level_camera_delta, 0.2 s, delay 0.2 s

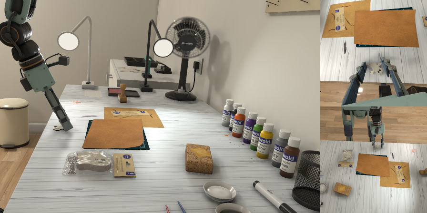R -263 297 832, 41 89 19, 42 0 -91, 53. Camera 322, 3 26 96, 100 -10 0

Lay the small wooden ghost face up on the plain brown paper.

R501483500500500500498
